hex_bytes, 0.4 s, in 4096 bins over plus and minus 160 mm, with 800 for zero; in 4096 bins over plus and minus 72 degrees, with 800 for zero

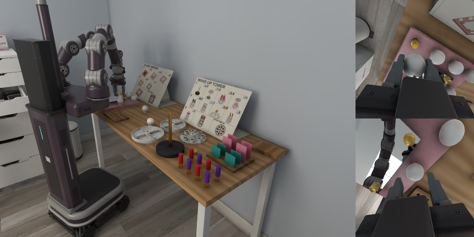R -421 496 1587, 0 100 1, 100 0 -6, 52. L -474 464 1835, -1 100 -1, 82 0 -57, 43. Base. Camera 600, 0 40 92, 100 -1 0

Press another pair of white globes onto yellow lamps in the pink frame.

8047FB7BF80080080072E85581989C8087FA807A66800800800
